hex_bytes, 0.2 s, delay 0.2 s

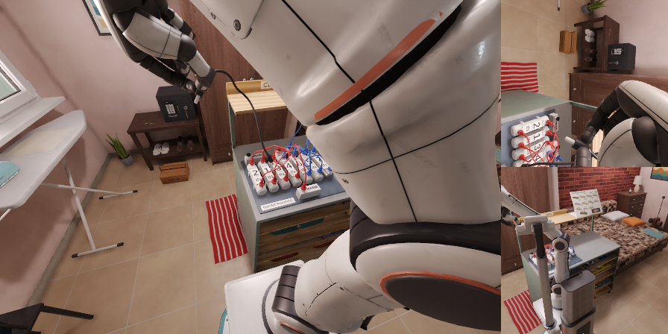R -90 111 342, 61 74 28, -67 30 67, 0, tips 24 51 154, 26 79 157, 9 64 88, -14 61 79, -32 60 72. Base. Head -15 43. Camera 1541, 0 68 73, 100 0 0

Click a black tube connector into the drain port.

7FD807803800800800FFF80080080080080080080080080080080080080080080080580D800800800
